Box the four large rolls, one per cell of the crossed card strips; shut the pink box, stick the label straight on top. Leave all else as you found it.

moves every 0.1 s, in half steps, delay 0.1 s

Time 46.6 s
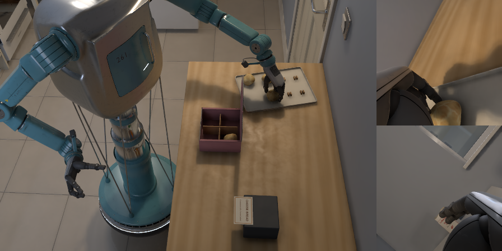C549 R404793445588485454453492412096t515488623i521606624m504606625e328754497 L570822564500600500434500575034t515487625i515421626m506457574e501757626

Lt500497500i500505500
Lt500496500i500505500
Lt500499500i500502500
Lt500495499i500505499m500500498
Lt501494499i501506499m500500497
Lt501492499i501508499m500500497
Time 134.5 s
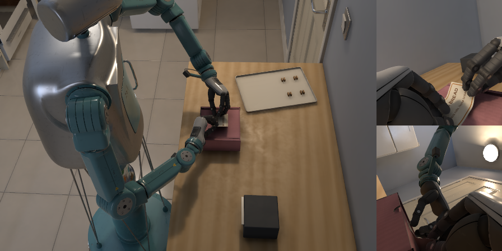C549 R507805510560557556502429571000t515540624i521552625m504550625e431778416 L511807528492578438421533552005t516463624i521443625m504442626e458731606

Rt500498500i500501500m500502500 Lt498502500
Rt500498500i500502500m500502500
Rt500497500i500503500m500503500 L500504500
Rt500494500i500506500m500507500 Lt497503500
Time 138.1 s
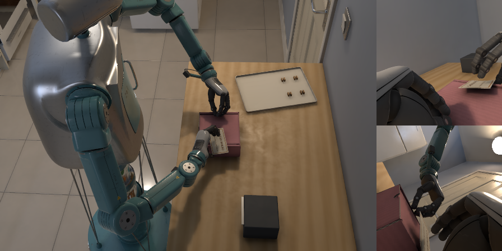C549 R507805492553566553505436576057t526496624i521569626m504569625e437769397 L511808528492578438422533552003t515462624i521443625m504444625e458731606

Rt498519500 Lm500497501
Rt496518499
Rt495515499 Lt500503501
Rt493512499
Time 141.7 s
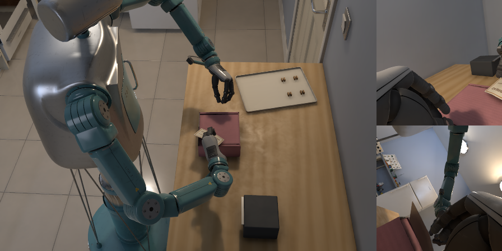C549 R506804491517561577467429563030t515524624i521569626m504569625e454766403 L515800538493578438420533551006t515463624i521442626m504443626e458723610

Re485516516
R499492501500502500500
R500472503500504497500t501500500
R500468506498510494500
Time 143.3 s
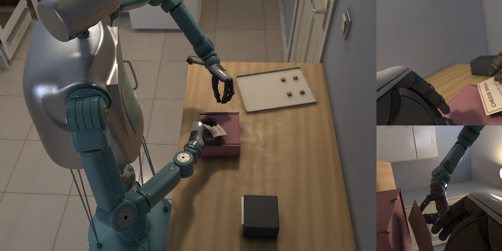C549 R506799499567555549487443581030t515524624i521569626m504569625e433772402 L515800538493578438420533551006t515463624i521442626m504443626e458723610

R498502518494526484500
R498502518495526483500
R498502518497528484500e474520540
R496504520495528486500t500499500e478518541
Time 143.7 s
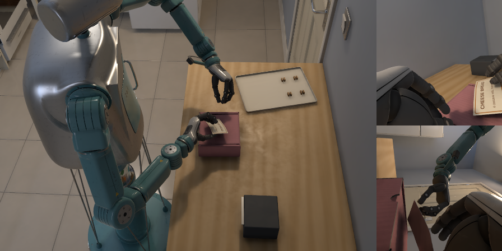C549 R506799503583547531498447585030t515524624i521569626m504569625e428776409 L515800538493578438420533551006t515463624i521442626m504443626e458723610

R499502520495526486500
R499504517494524487500
R496502514496520490500
R498502510496514493500
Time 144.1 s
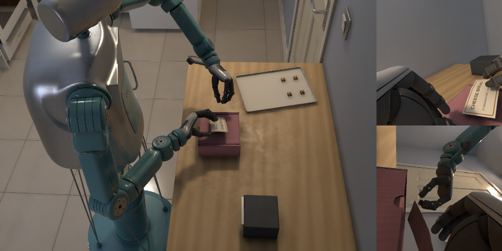C549 R506800506591539513509450586030t515523624i521569626m504569625e424779418 L515800538493578438420533551006t515463624i521442626m504443626e458723610

R498500504499506496500t501500500
hold
R501500499
hold
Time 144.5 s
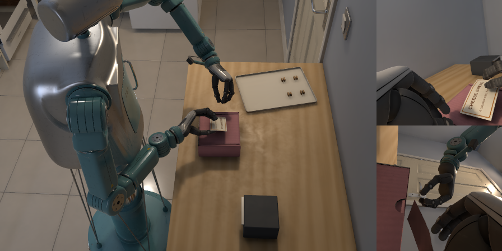C549 R506800507593537509512451586031t515523624i521569626m504569625e423779419 L515800538493578438420533551006t515463624i521442626m504443626e458723610

hold
hold
R500502500
R500506500499500496500t500501500
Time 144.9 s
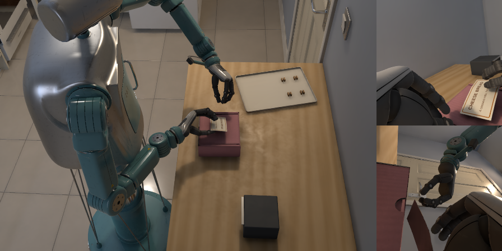C549 R506800506593537509512451586031t515523624i521569626m504569625e424779419 L515800538493578438420533551006t515463624i521442626m504443626e458723610

R499508499499500490500
R499510499502500487500
R500510497502500487500
R500510497501500486500
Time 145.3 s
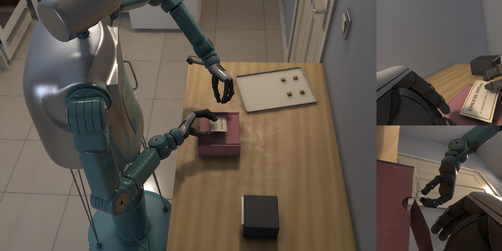C549 R506801506594532509509450586030t516524624i521569626m504569625e427779418 L515800538493578438420533551006t515463624i521442626m504443626e458723610

R499510499499500487500
R500512500500500492500t499500500
R500514500
R500510500
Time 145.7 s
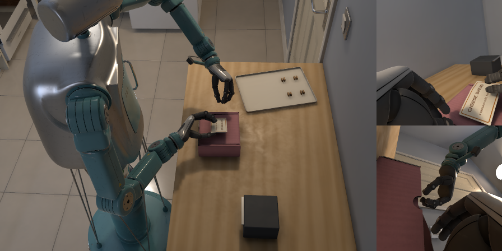C549 R506803506597523509504449586030t515524624i521569626m504569625e431778418 L515800538493578438420533551006t515463624i521442626m504443626e458723610

hold
hold
L494504478
L488508457
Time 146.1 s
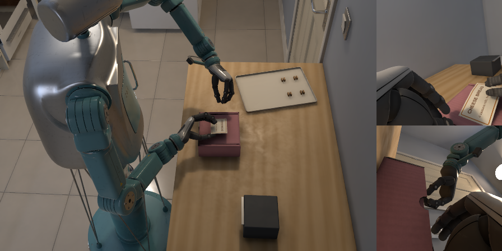C549 R506804506597523509504449586030t515524624i521569626m504569625e431778418 L515800538493578438420533551006t515463624i521442626m504443626e458724610

L484510437
L483512430
Rt500499500 L485518441
L488524457
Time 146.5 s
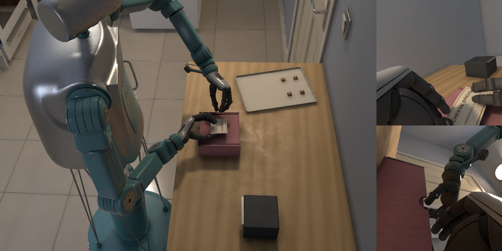C549 R506804506597523509504449586030t515524624i521569626m504569625e431778418 L512802525493578438420533551006t515463624i521442626m504443626e458730607

L494524476
L498524489
L500518497
Rt501500499 L500514500
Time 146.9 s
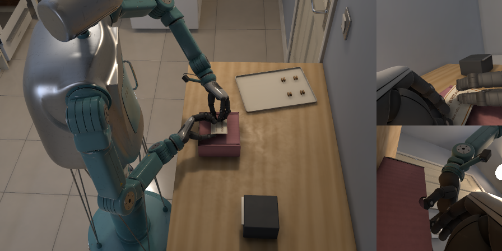C549 R506804506597523509504449586030t515523624i521569626m504569625e431778418 L511807520493578438420533551006t515463624i521442626m504443626e458735605

hold
Lm500499500
L499510501t499501500
hold
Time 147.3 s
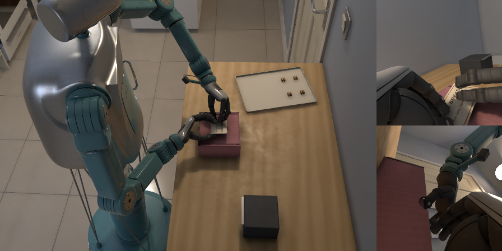C549 R506804506597523509504449586031t515523624i521569626m504569625e431778418 L511807520493578438421534551005t516463624i521442626m504443625e458735604

Lt499502501
R500500500497500500500t500501501 Lm500499501
R500502500494500500500 Lt498503501
R500502497492500500500
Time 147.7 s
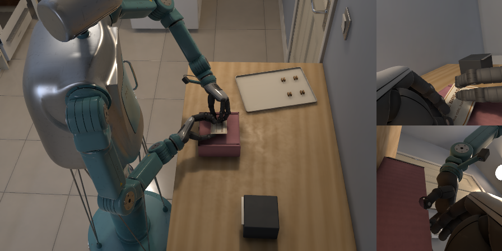C549 R506804506597523509504450586030t515523624i521569626m504569625e431778418 L511807520493578438421534551004t516462624i521442626m504443625e458735604

R500502497490500501500 Lt498504501
R501502499490500501500
R501502499490500501500 Lt497505501m500499501
R500502497490500501500
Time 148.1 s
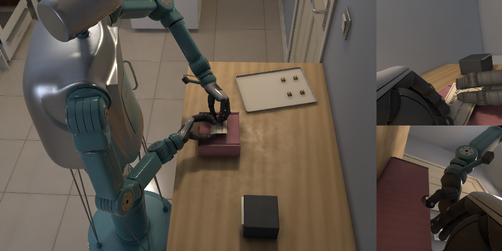C549 R506804506597524507504455589029t516524624i521569626m504569625e430778418 L511807520493578438421534551004t516462624i521442626m504443625e458735604

R500502497490500501500t499499500 Lt497506501
R500502497492500500500
R500502497492500500500t498498500 Lt496506501
R500500497490500501500 Lt496506501
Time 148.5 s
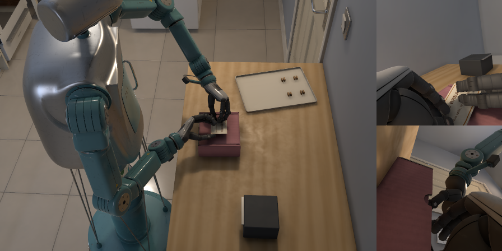C549 R506805505597524506504461592028t516525624i521569626m504569625e427779418 L511807520493578438421534551005t516462624i521442626m504443625e458735604

R501500499490500501500t499500500e477502510
R500502500493500501500t500501500 Lt496507501
hold
Lm500498502
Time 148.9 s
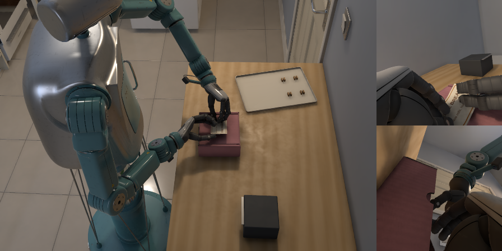C549 R506805505597525504504468595029t515524624i521569626m504569625e424779419 L511807520493578438421534551005t516463624i521442626m504443625e458735604

Lt495507502
hold
Rt500501500
R501500499497500500500
R502502496494500500500 Lt495508501
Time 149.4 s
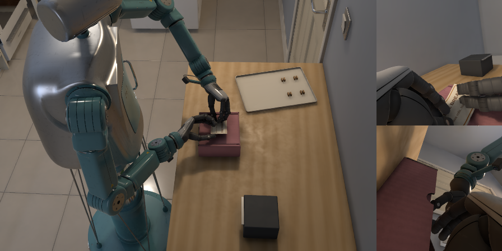C549 R506805504597525504504468595028t515525624i521569626m504569625e423779419 L511807520493578438421534550005t516463625i521442626m504443626e458735604

R500502494492500500500 Lm500498500
R502502493492502500500
R502502493493502501500 Lt495508501
R500502494493500501500 Lt495509501m499500500
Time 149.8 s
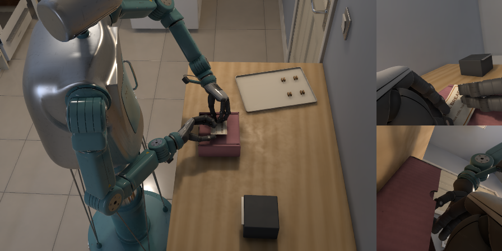C549 R506805503597525502505473596028t515525624i521569626m504569625e421779420 L511807520493578438420534551006t516463624i521442626m504441626e458735604

R500500494492500500500 Lm500501500
R500502494492500500500
R500502494493500501500 Lt495509502
R500502494493500501500 Lm500501499
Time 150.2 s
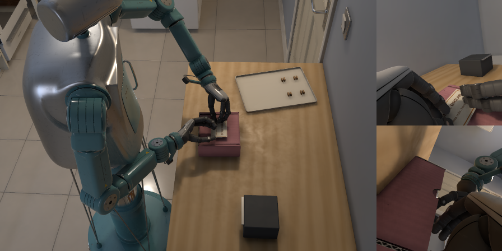C549 R506806502597525500505479598028t515525624i521569626m504569625e417779421 L511807520493578438421534551006t515463624i521442626m504442626e458735604

hold
Lt494509502
hold
hold
hold
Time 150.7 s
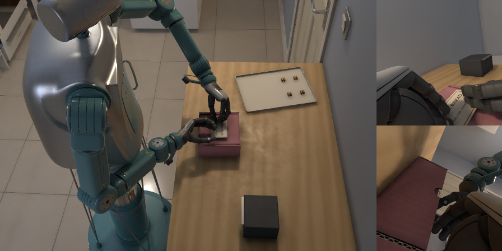C549 R506806501597526500505481598028t515525624i521569626m504569625e416779422 L511807520493578438420534551005t515463624i521442626m504443625e458735604

hold
R501502501
Lt494510502
Lt494510501
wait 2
R502488493501500501500 L498508504
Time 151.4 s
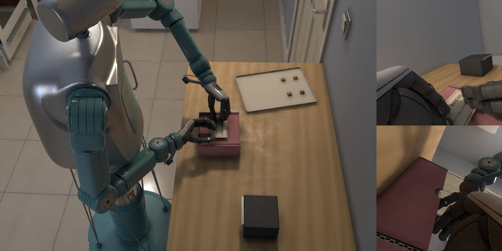C549 R506806501597526500505481598028t515525624i521569626m504569625e416779422 L511807520493578438420534551006t515463624i521442626m504443625e458735604

R503478489503498503500 L498504504t494511502
R502480490508494509500
R505488493513492518500
R512492492517488522500 Lt495509501
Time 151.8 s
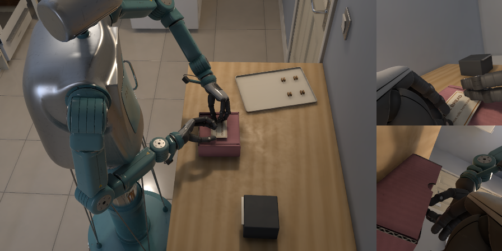C549 R506803500596529503504479598028t515525624i521569626m504569625e414779421 L511807520493578438420533551007t514465625i521442626m504443625e458735604

R516494488518484524500 Lt496508501
R521492484518482527500
R525490480517480525500
R531490478515480526500 Lt496507501
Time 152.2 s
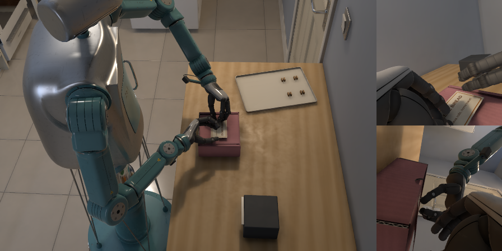C549 R509801498587545519498465594028t515525624i521569626m504569625e433773404 L511807520493578438420533551008t514465624i521442626m504443625e458735604

R531490472515480526500
R519494459513482523500 Lt497507501
R503502449513488521500 Lt497506501
R481520458515502516500
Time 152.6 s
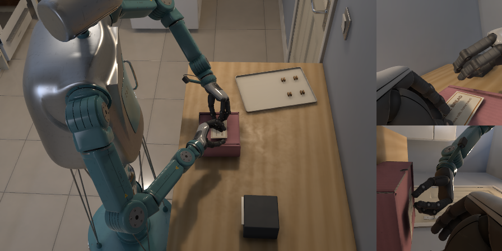C549 R514800492576555534492456590028t515525624i521569626m504569625e443766395 L511807520493578438420533551008t514465624i521442626m504443625e458735604

R463540474515514514500
R467546487509514510500 Lt497505501
R483540493504508504500
R497530500 Lt497505501
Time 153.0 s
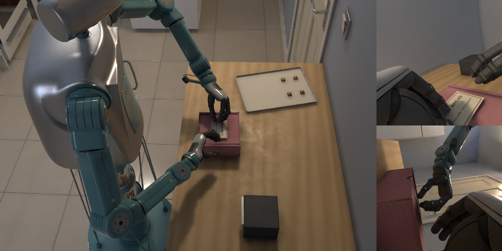C549 R508808486572560535502447585028t515525624i521569626m504569625e428770397 L511807520493578438420533551007t515465624i521442626m504443625e458735604

R499520501
R500510500 Lt497504501
hold
hold
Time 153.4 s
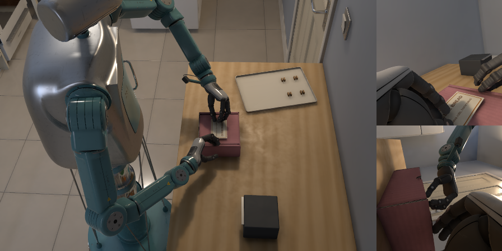C549 R507811486572560535503447584029t515525624i521570626m504569625e427771399 L511807520493578438420533551007t515465624i521442626m504443625e458735604

R501504501i500498499
Lt497504501
Ri501497499 L498506494
R500506500 L493506480
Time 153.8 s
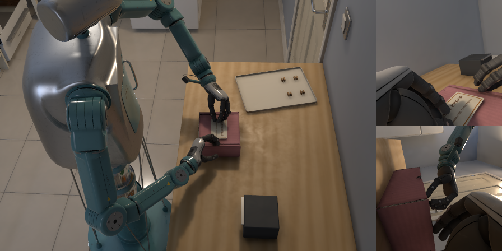C549 R507811486572560535503446584028t515525624i521570625m504569625e427771399 L511807520493578438420533551007t515464625i521442626m504443625e458735604

L489506464t498503501
L493506456
Ri501497500 L494506454t499504501
Ri501496500 L495506456
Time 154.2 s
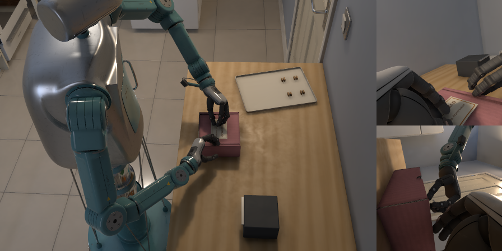C549 R507811486572559535503446584028t515525624i521570625m504569625e427771399 L510807514493578438420533551006t514464625i521442626m504443625e458738603

L497506454t500504501
L498506456
L505504461t500504500
L514504471
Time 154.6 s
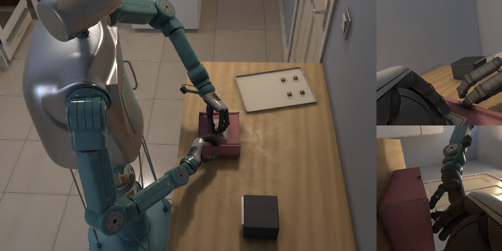C549 R507811486572559536503446584028t515525624i521569626m504569625e427771399 L509807505493578438420533551007t515464625i521442626m504443625e459742598

Ri500495499 L522504486t499503500
L524504506t499501500
L520504522t498500500
L515502538t496499500
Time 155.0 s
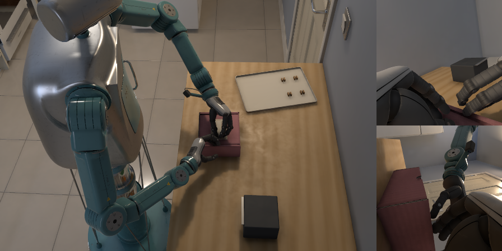C549 R507811486572559536503446584028t515525624i521569625m504569625e427771399 L513807502493578438420533551009t517466625i521442626m504443625e463741595

L505502544
L503502546t496500500
R501506499 L502502544
Ri501495500 L503502546
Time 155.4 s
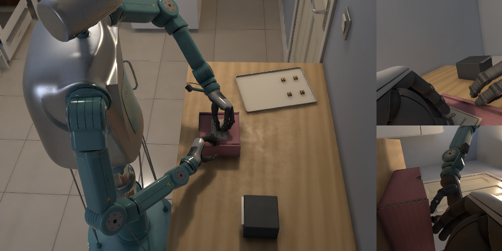C549 R507811486572559536503446584028t515525624i521569625m504569625e427771399 L514807511493578438420533551006t516463624i521442626m504443625e462737599

L502504544
L502502541
Ri500495499 L501502531
L502502517
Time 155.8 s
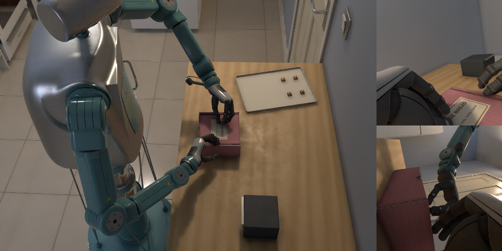C549 R507811486572559536503446584028t515525624i521569626m504569625e427771399 L514807518493578438420533551005t515463624i521442626m504443625e461735602

hold
Lt498503501
hold
R501504499t500497500i501498499m500502500 L501500501t498507501i500497500m500497501
R500494497t500492500i501504499m500508500 L500484506t498514501i500492500m500491501
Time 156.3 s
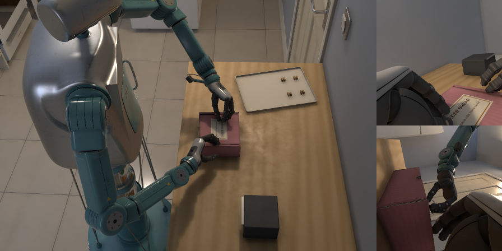C549 R507811486572559536503446584028t515525624i521568626m504569625e427771399 L514807521493578438420533551006t515463624i521442626m504442625e461734602

R498478494t500487500i501512499m500513500 L496466514t499521500i500486500m500486500
R491464484t500487500i500517499m500513500 L491456535t501520499i500483500m500483500
R485456474i499512500 L487456560t502516499i500482500m500482500
R478454463 L484458578t501510500i500486500m500486500
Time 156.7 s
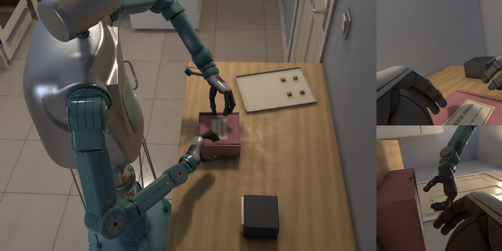C549 R506806483572560535503447585054t515513624i522581625m504582626e428769395 L513800526493578438420533551041t514483624i521427626m504427625e459729607

R477454456 L482460585
R477460456 L482464583
R480466462 L484466576
R485472471 L488474559
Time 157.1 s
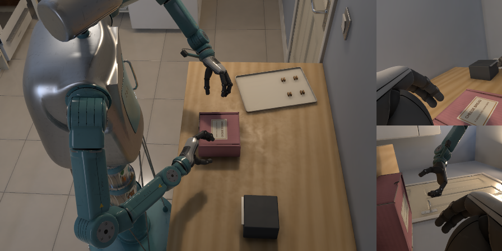C549 R501797475572560535503447585059t515510624i521584625m504584625e424761384 L510792543494578438420533550060t515491625i521416626m504416625e452718616

R490480480 L492482542e473486518
R496490490 L496492522e487494509
Le497500503
hold
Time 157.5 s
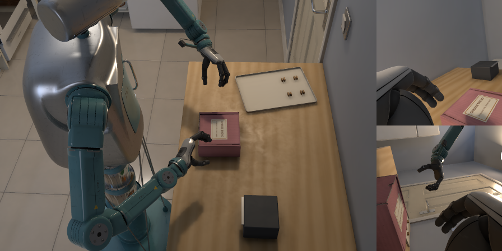C549 R499793471572560535503447585059t515510624i521584625m504584625e421757380 L508789551493578438420533551060t515491625i521416626m504416625e447714620

hold
hold
hold
hold
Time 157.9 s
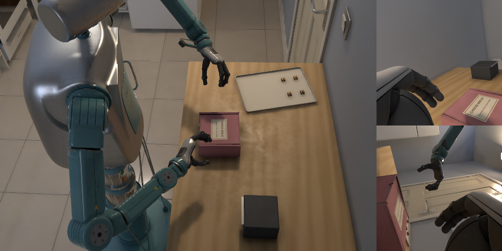C549 R500793471572560535503447585059t515510624i521584625m504584625e422757380 L508789551493578438420533551060t515491625i521416626m504416625e447714620

hold
hold
hold
hold
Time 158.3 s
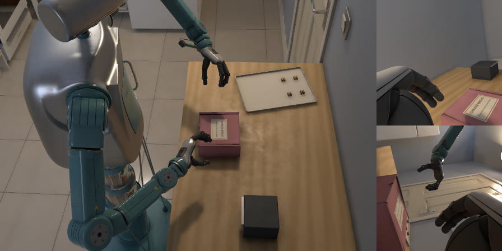C549 R500793471572560535503447585059t515510624i521584625m504584625e422757380 L508789551493578438420533551060t515491625i521416626m504416625e447714620

done
